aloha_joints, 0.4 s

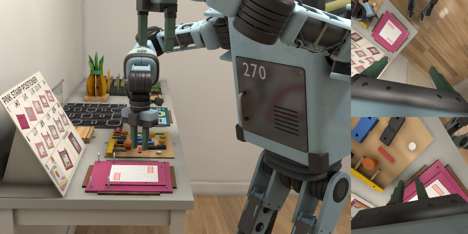R joints 74 71 -90 127 66 -74 30, 314 -320 873, -1 0 -100, -48 88 1, 28. L joints 112 0 -67 76 95 -114 79, 430 -43 1228, 0 0 -100, 0 100 0, 110. Torso joints 498. Base. Camera 979 879 1325, -54 -81 -25, -84 55 4
[1.958, 0.003, -1.176, 1.330, 1.653, -1.991, 1.377, 1.00, 1.297, 1.242, -1.577, 2.212, 1.160, -1.298, 0.527, 0.26, 0.498, 0.000, 0.000, 0.000]

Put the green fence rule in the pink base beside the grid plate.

[1.958, 0.003, -1.176, 1.330, 1.653, -1.991, 1.377, 1.00, 1.204, 1.567, -1.572, 2.292, 1.162, -1.153, 0.733, 0.26, 0.498, 0.000, 0.000, 0.000]
